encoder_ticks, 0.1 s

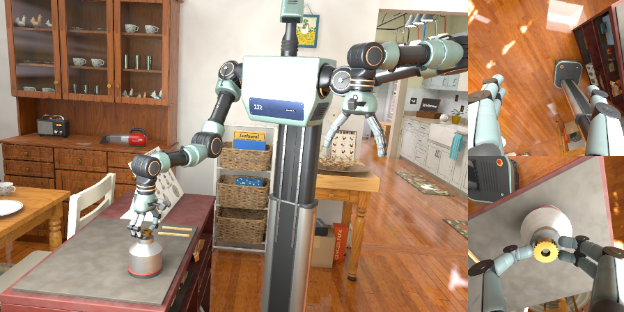R joints 29 -4 62 -3 -90 -8, 568 -204 139, 0 0 -100, 99 17 0, 33, tips 0 -26 130, 12 25 131, -12 24 131. L joints 6 106 130 -74 84 -52, 359 374 500, 0 0 -100, 0 -100 0, 126, tips 0 75 145, 12 -74 147, -12 -74 147. Torso joints 938. Base. Camera 1339 659 667, -81 -55 -21, -57 82 5
2376,2006,2748,2013,1020,1958,33,0,-26,130,12,25,131,-12,24,131,2114,3252,3527,1205,3009,1461,126,0,75,145,12,-74,147,-12,-74,147,938,0,0,2048

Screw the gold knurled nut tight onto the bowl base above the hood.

2377,2006,2746,2011,1019,1668,34,0,-26,130,12,25,131,-12,25,131,2114,3253,3526,1206,3008,1460,126,0,75,145,12,-74,147,-12,-74,147,938,0,0,2048
